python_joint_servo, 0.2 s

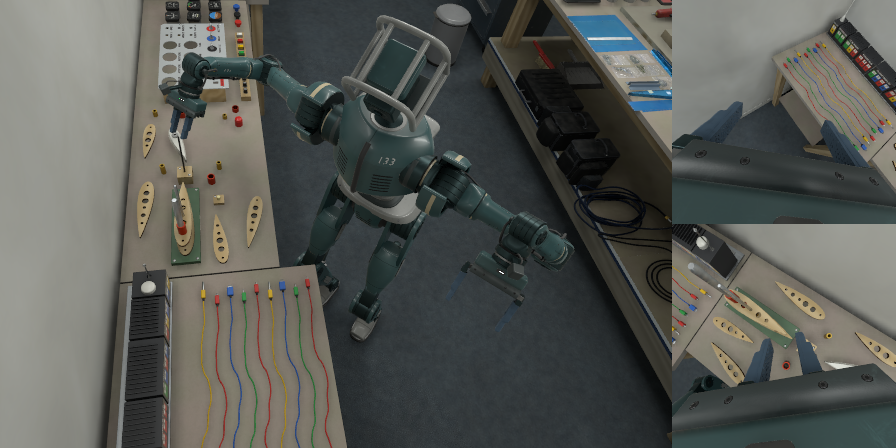R joints 120 121 -92 116 -91 87 -7, 294 -549 278, 51 1 -86, 3 -100 1, 32. L joints 151 99 -101 122 -89 97 23, 361 439 425, 67 0 -74, 0 -100 0, 110. Torso joints 415. Base. Camera 964 366 1357, -52 -26 -81, -57 82 11
right.servo_j([2.092, 2.116, -1.608, 2.029, -1.581, 1.526, -0.116])
right.gripper.move(0.032)
left.servo_j([2.627, 1.730, -1.768, 2.130, -1.552, 1.696, 0.405])
left.gripper.move(0.110)
torso.move(0.415)
base.move(0.000, 0.000, 0.000)

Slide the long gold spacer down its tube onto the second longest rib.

right.servo_j([2.092, 2.120, -1.596, 1.821, -1.519, 1.592, -0.451])
left.servo_j([2.626, 1.731, -1.769, 2.131, -1.553, 1.696, 0.406])
